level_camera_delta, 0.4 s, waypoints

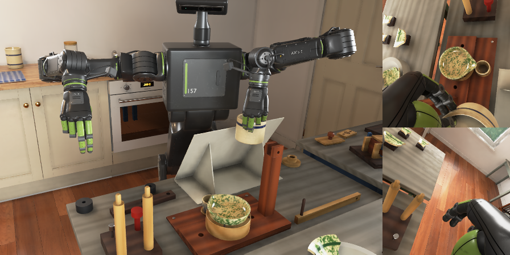R -278 385 835, -1 100 1, 31 1 -95, 72, tips 15 3 125, 24 90 126, 6 90 125, -10 40 66, -21 39 60. L 205 401 1030, 13 91 40, 26 -42 87, 5, tips 15 -36 124, 24 -55 125, 7 -56 126, -10 -42 56, -22 -41 51. Base. Camera 1483, 1 37 93, 100 -3 0

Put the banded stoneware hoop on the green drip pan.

R500500500500500500501t500500500i500501500r500500500l501501499 L441578390501500501495t503481493i498509496m499511495r500499499l500500500
